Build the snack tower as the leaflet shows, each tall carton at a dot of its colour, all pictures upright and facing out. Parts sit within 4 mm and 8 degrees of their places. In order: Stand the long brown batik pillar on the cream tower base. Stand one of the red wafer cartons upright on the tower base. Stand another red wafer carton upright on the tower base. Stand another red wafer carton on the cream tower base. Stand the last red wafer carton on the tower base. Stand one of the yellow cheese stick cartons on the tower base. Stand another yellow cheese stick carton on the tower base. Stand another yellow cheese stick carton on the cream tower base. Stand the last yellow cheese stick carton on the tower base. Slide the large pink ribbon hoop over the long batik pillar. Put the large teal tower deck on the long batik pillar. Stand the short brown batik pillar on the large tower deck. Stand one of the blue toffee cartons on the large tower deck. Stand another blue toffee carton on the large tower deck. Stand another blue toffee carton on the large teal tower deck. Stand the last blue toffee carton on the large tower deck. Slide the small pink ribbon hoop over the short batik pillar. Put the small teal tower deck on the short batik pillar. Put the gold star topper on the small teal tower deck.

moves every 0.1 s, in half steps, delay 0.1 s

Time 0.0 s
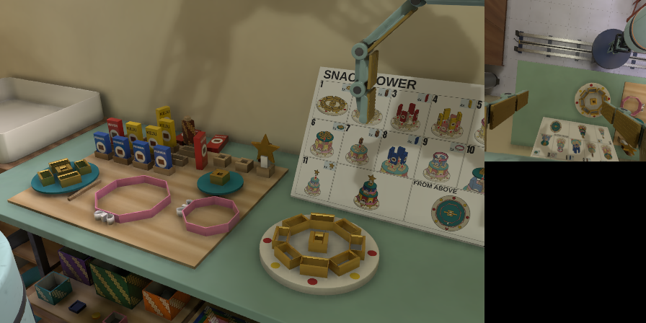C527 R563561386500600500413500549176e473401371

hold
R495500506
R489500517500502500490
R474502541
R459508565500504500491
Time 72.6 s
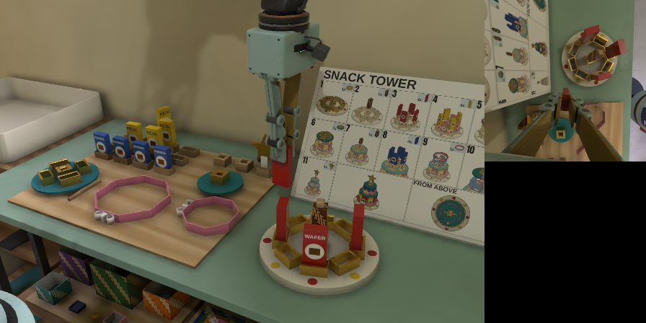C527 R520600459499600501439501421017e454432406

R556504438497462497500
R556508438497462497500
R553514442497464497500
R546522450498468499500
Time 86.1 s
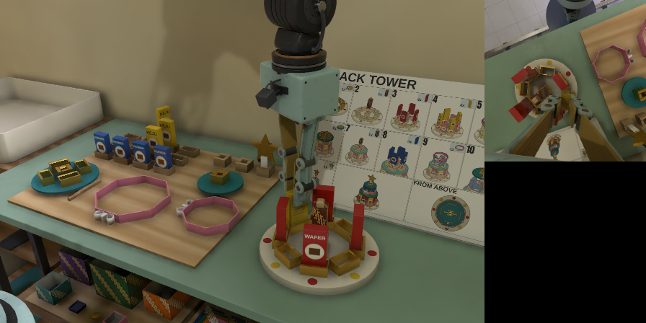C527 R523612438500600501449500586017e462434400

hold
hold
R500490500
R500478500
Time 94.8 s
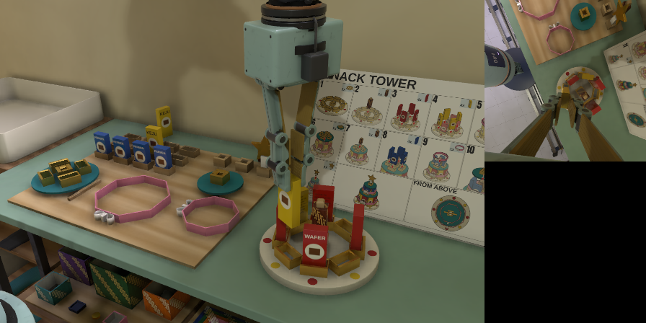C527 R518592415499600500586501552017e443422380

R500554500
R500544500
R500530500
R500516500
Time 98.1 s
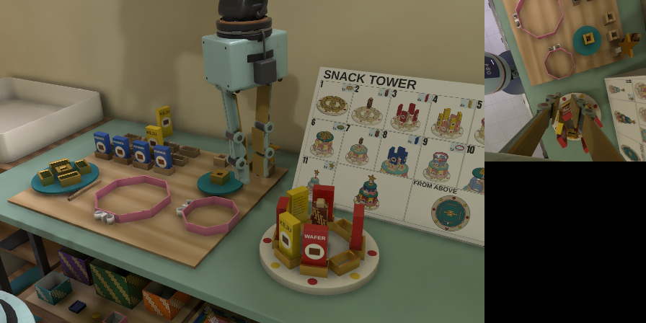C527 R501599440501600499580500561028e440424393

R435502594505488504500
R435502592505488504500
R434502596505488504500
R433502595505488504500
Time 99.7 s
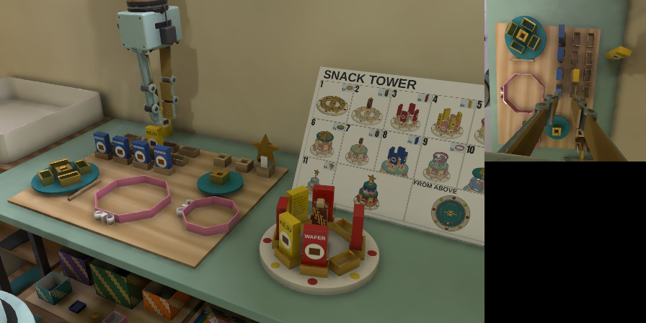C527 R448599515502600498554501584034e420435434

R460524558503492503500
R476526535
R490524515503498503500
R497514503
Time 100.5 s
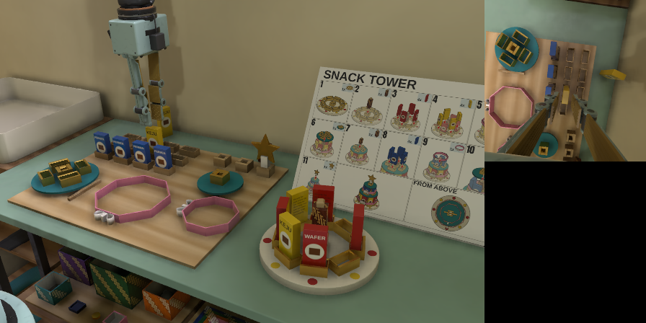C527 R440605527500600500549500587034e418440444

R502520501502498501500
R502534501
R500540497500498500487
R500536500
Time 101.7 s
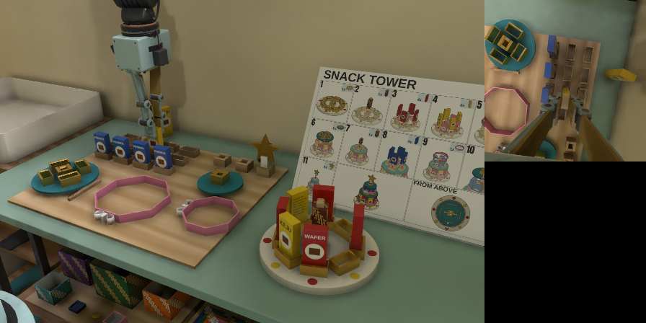C527 R440614527500600500548500588017e419444449

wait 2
R500486500
R500468500
R500436500
R500414500
R505396494
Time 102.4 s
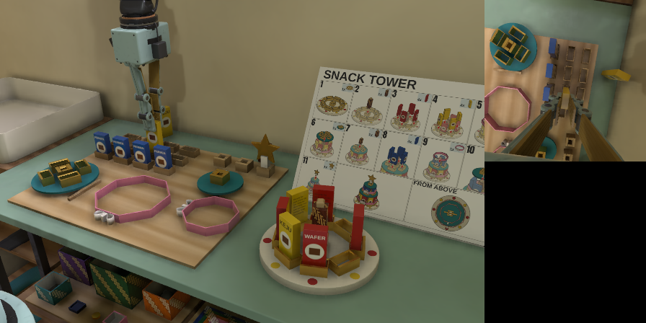C527 R440608527500600500548500588017e418441445

R513396485499496502500
R535412461499490502500
R554436438497484500500
R570460421497482500500
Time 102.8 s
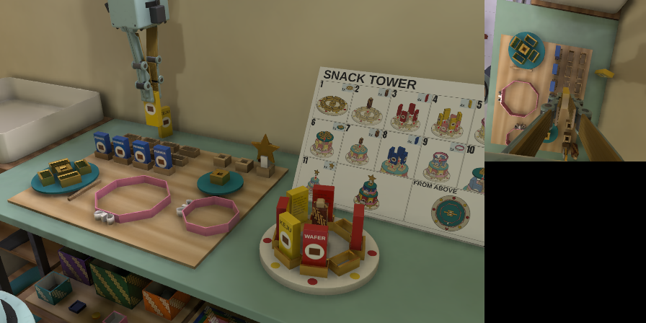C527 R443587524500600501545499589017e417433431

R574476413497480500500
R577488413497478497500
R575494412497478497500
R575496412495478496500
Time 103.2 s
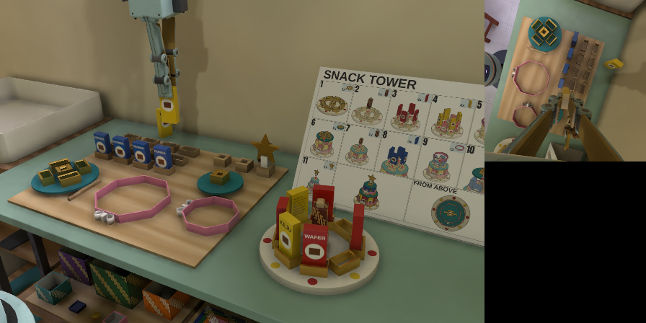C527 R457581507499600502532499595017e421427417

R576496410495478496500
R575496412495478496500
R578496411497478497500
R578496411497478497500
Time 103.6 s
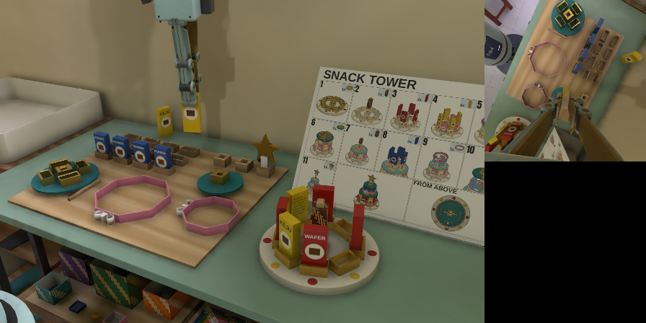C527 R472580489499600502517498599017e425424407

R576496410495478496500
R575496412495478496500
R575496412495478496500
R577496410495478496500
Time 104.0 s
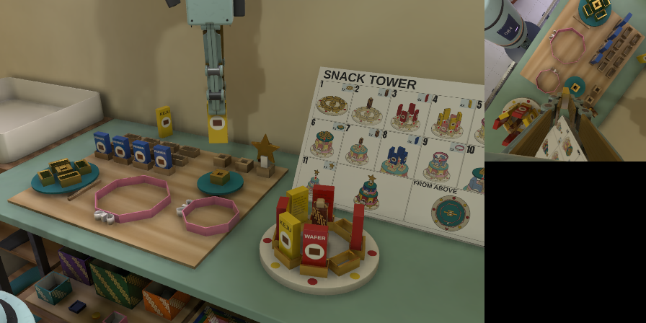C527 R488579471499600502501498600017e429422397

R577496410495478496500
R577496410495478496500
R575498412495478496500
R577498410495478496500
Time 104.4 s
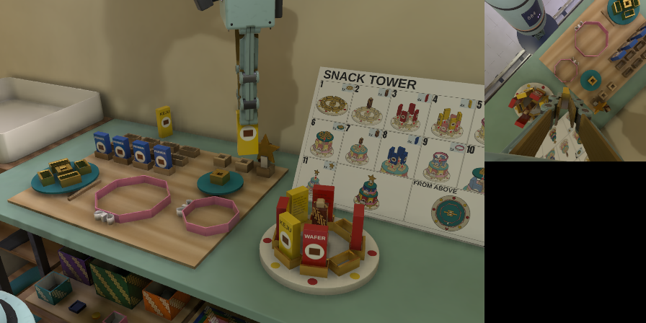C527 R503578453498600503485497599017e433422390

R578498411495478496500
R578496411494478495500
R577498413494478495500
R573500415494480498500
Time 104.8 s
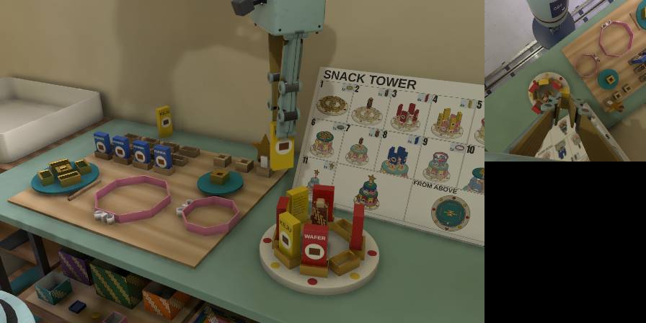C527 R519577435499600503470497595017e439422384

R571506416494480498500
R566514422495482496500
R560522430495482496500
R550536443495486496500
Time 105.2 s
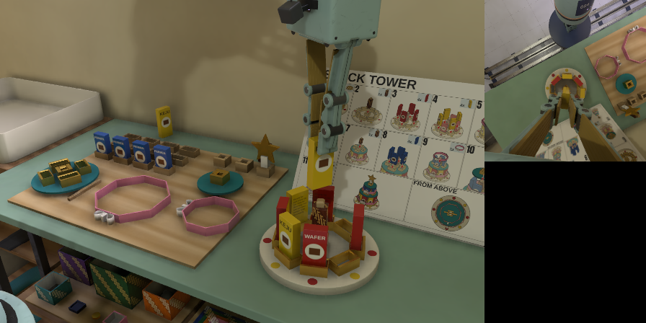C527 R533577419498600502456498590017e446424380

R538548456497490497500
R522556474497494497500
R510558488
R503558497
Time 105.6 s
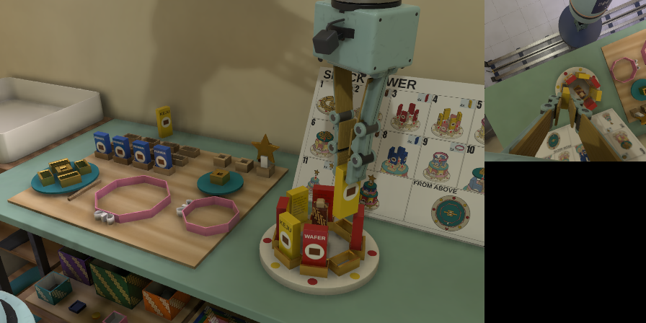C527 R541586409498600501450498586017e456427379

R502558501
R499556502
R500554500
R500542500
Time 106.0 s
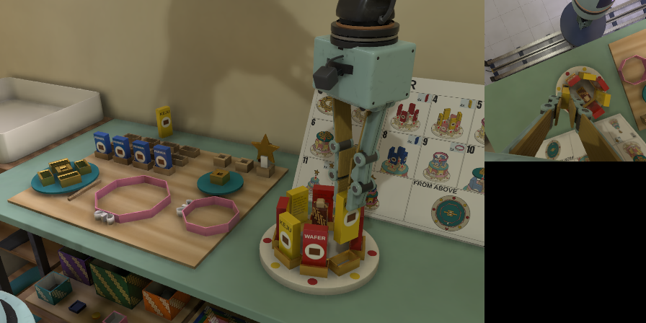C527 R541598409499600500449500586017e463430382

R500530500
R500514500
R500504500
hold
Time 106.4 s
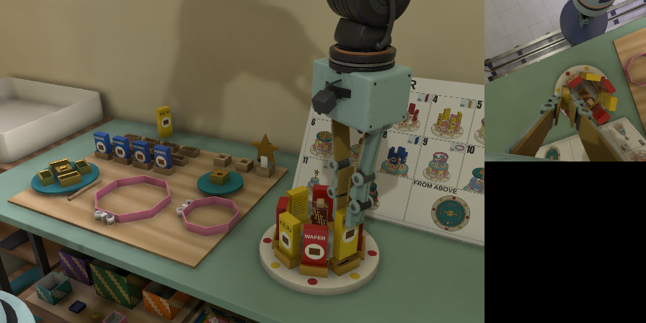C527 R541605409499600500449500586017e467432383

hold
R499504502
R499510504501500498500
R500516503
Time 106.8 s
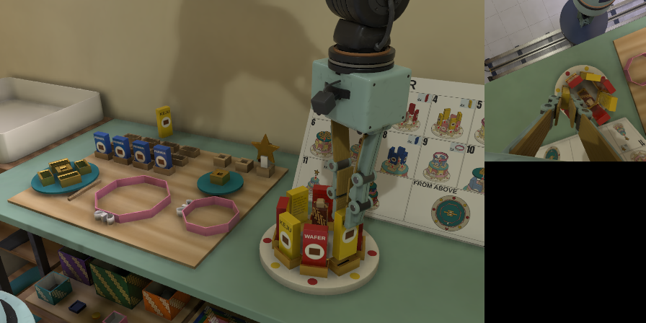C527 R541605409500600500449500586017e467432383

R499520502
R497524500
R499526502
R500522500
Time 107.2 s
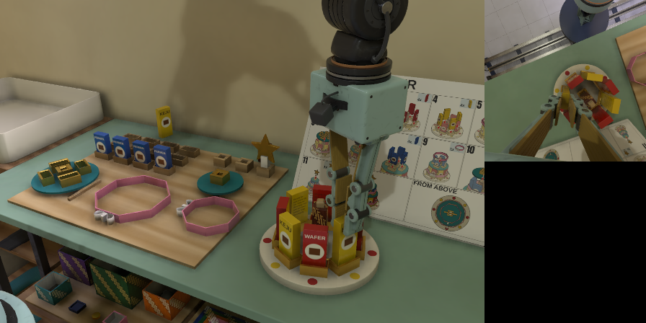C527 R541609409500600500449500586017e469434384

R500516500
hold
hold
R500504500500500500511
hold
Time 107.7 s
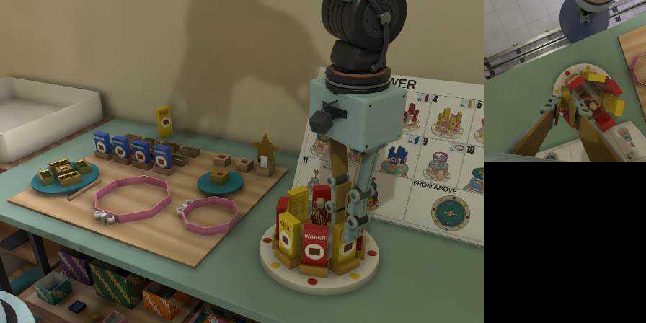C527 R541612409500600500449500586017e471435385

hold
hold
R500496500
R500486500
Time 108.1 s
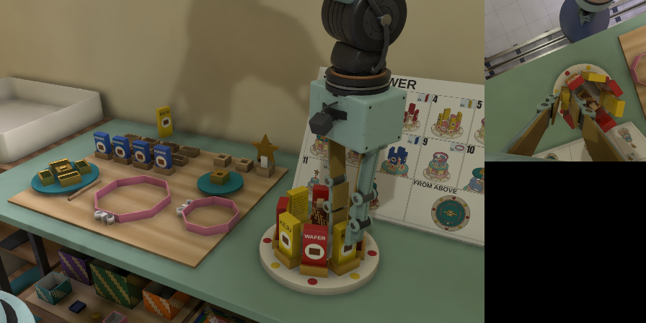C527 R541612409500600500449500586028e472435385

R500468500
R499440502
R495418506
R480414530501498498500
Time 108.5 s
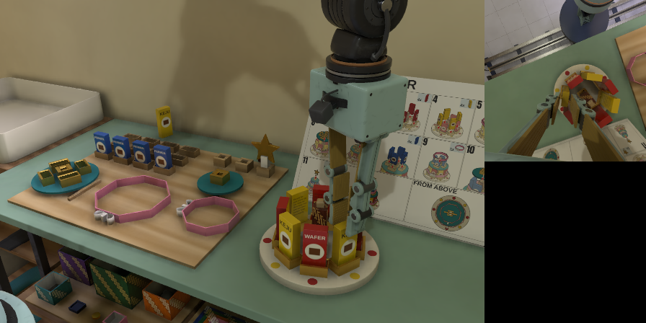C527 R541606410500600501449500586028e467433383

R463430558
R448456582501496498500
R441478591503496500500
R437494596504496498500
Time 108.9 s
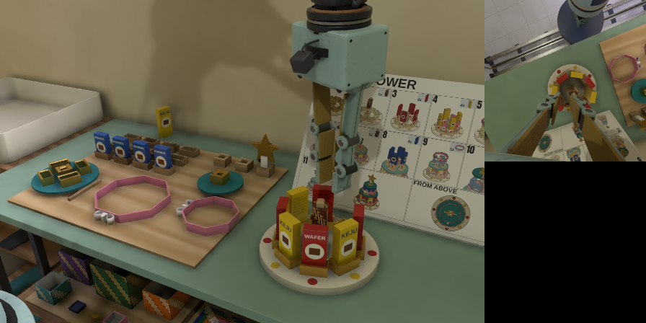C527 R535591420503600501448500585028e453427384

R438502597506496499500
R436506597506496499500
R436508597506496499500
R436508597506494499500
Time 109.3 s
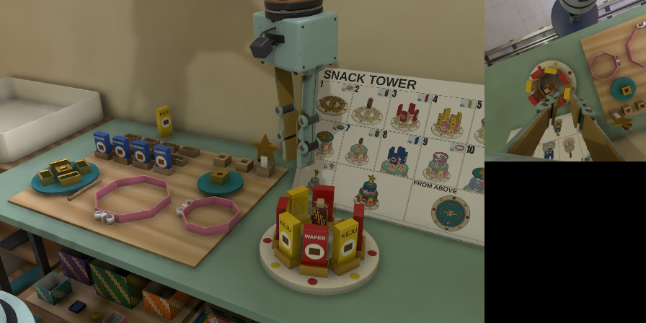C527 R522591439505600502446501584028e446425391

R437508596507494501503
R437510598508496499503
R436508597508496499503
R436508597507496501500
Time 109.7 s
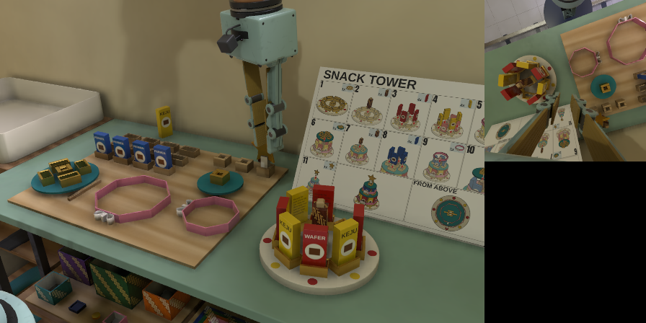C527 R509592459508600504443501582031e440426398

R436508597507496501500
R436508597508496499500
R436508597507494498500
R436508597506494499500
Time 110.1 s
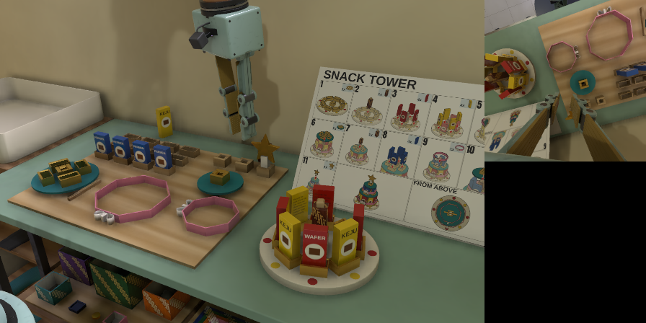C527 R497593478510599506441501581031e435427407

R436510597506494499500
R436508597507496501500
R436508597508496499500
R437510598507496498500
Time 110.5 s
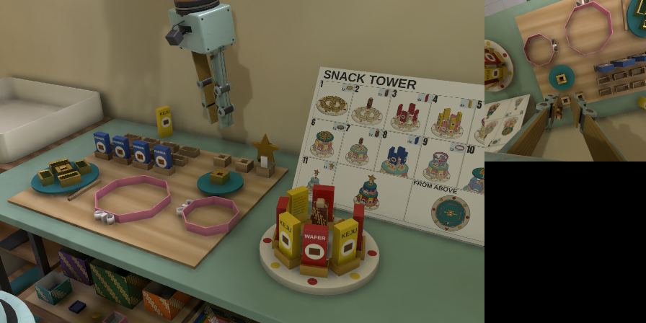C527 R484595498512599508439501579031e431429417

R436510597507494498500
R436508597
R436508597506496499500
R437508598507496498500
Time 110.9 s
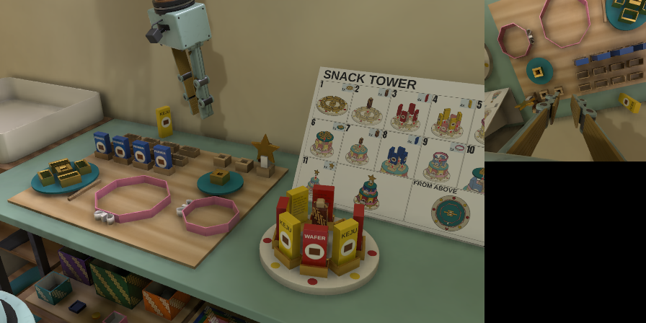C527 R471596517514598510437501578031e425433428

R437510596507494498500
R437508596507494498500
R436510597507496498503
R436510597507496498500
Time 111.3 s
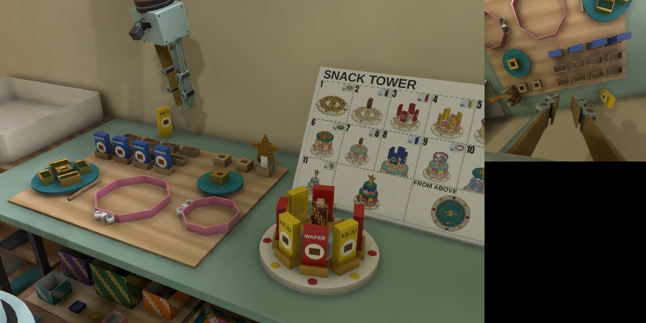C527 R458597537516598513435501576031e420438440

R438510594507496498500
R442512589506494499500
R447516583506494499500
R454524571506496499500
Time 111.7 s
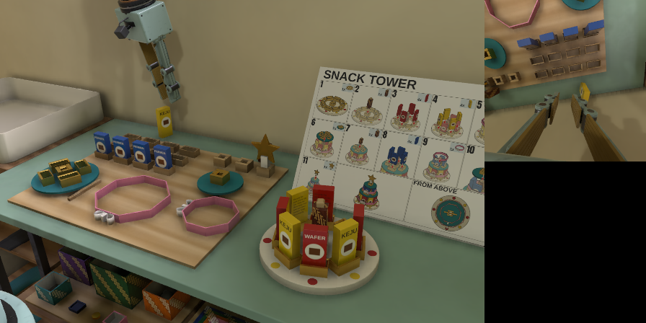C527 R446599556518597515433501574034e414445452

R462528559507498498500
R476530535
R490524515
R499516502
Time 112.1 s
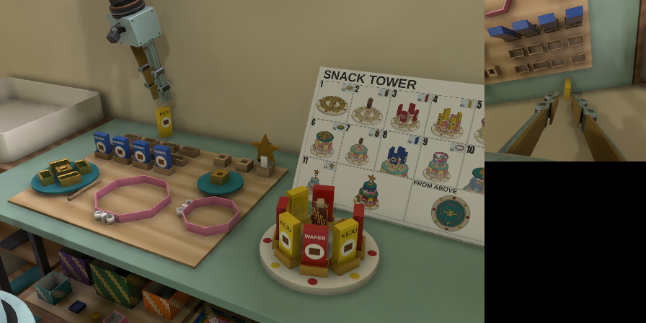C527 R438604568519597517432501573034e410451461

R500508500502498501500
hold
hold
R500510500
